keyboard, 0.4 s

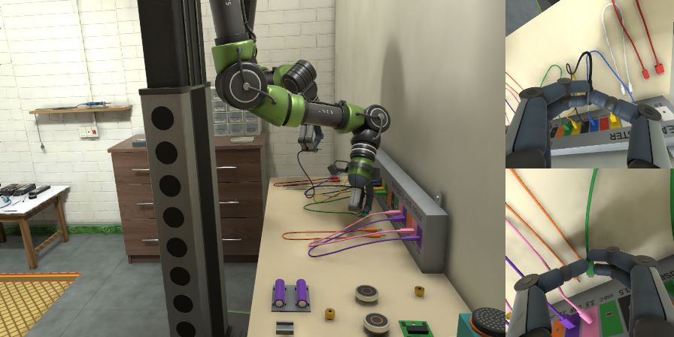R 248 393 907, 0 100 0, 51 0 86, 2, tips 0 -10 125, 12 6 130, -12 11 130. L 171 286 1170, 2 99 -10, 54 8 84, 0, tips 0 7 125, 12 -9 130, -12 -10 131. Base. Camera 1225, -1 27 96, 100 5 0

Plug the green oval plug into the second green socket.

R> d15 r33 s10 k1 q15 x2 L> d5 f8 s23 i2 e5
